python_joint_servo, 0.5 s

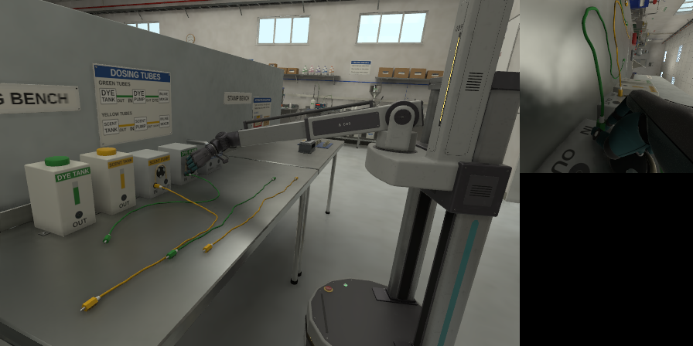R joints 15 76 297 62 -57 -150, 921 -80 60, 76 1 -65, -1 100 0, 0, tips 29 44 120, 16 63 122, 7 32 70, -8 28 63, -17 31 56. Torso joints 682. Base. Camera 463 1175 443, 9 -96 -27, -99 -11 6
arm.servo_j([0.259, 1.334, 0.297, 1.079, -1.003, -2.610])
arm.gripper.move(0.000)
arm.move_thumb(0.029, 0.044, 0.120)
arm.move_index(0.016, 0.063, 0.122)
arm.move_middle(0.007, 0.032, 0.070)
arm.move_ring(-0.008, 0.028, 0.063)
arm.move_little(-0.017, 0.031, 0.056)
torso.move(0.682)
base.move(0.000, 0.000, 0.000)

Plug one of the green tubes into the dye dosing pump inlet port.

arm.servo_j([0.258, 1.338, 0.298, 1.076, -0.991, -2.608])
arm.move_thumb(0.022, 0.071, 0.103)
arm.move_index(0.023, 0.028, 0.107)
arm.move_ring(-0.008, 0.029, 0.062)
